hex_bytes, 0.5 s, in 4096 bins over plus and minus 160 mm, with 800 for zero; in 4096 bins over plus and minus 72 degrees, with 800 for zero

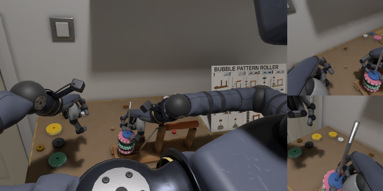R 2 545 514, -36 89 -27, -56 2 83, 18, tips 17 24 106, 17 69 108, 6 44 66, -10 42 59, -21 40 53. L -125 465 484, 45 89 5, 11 0 -99, 37, tips 15 -12 113, 15 -85 117, 6 -43 74, -10 -40 66, -21 -39 60. Base. Camera 670, 7 58 81, 99 -11 0

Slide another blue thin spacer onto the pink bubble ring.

7687F86DB800800800B5F7F07AA8097ED8647FC8007F98428017F38337FB7F981F4F93C59148D080166684280182082C8057FA80E800800800800800800800800800800800800
